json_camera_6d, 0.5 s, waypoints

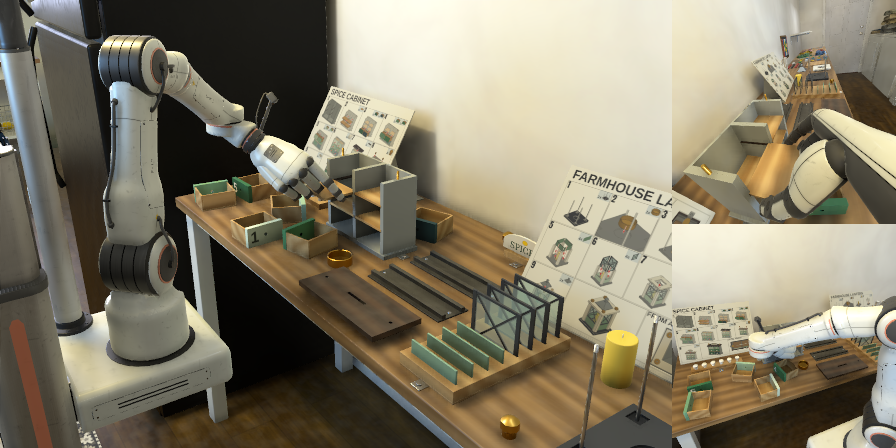R -26 -88 1640, 61 51 61, 51 33 -79, 71, tips 22 4 177, 21 129 178, 9 64 89, -14 61 79, -31 59 72. Base. Camera 694, -2 -92 -39
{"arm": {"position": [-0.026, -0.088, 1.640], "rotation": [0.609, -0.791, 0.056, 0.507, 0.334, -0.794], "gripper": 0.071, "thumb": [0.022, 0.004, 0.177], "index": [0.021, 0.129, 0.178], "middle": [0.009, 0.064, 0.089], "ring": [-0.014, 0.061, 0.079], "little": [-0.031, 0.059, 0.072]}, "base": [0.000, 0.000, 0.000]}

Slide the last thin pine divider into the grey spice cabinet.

{"arm": {"position": [-0.020, -0.091, 1.643], "rotation": [0.609, -0.791, 0.056, 0.507, 0.334, -0.794], "gripper": 0.056, "thumb": [0.023, 0.022, 0.178], "index": [0.022, 0.110, 0.179], "middle": [0.009, 0.064, 0.089], "ring": [-0.015, 0.062, 0.079], "little": [-0.030, 0.059, 0.073]}, "base": [0.000, 0.000, 0.000]}
